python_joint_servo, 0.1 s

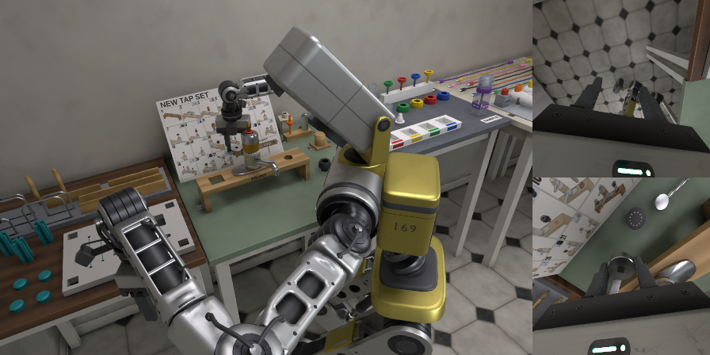R joints 112 51 -109 89 -77 89 -67, 488 -292 899, 1 -1 -100, -98 -22 -1, 43. L joints 124 77 -99 108 105 -110 -131, 360 380 980, 0 0 -100, 29 -96 0, 65. Torso joints 286. Base. Camera -19 720 1535, 31 -77 -56, -94 -32 -8
right.servo_j([1.952, 0.892, -1.899, 1.550, -1.343, 1.547, -1.173])
right.gripper.move(0.043)
left.servo_j([2.162, 1.347, -1.733, 1.878, 1.829, -1.924, -2.285])
left.gripper.move(0.065)
torso.move(0.286)
base.move(0.000, 0.000, 0.000)

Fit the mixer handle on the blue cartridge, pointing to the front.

right.servo_j([2.038, 0.873, -1.844, 1.532, -1.283, 1.675, -1.427])
right.gripper.move(0.037)
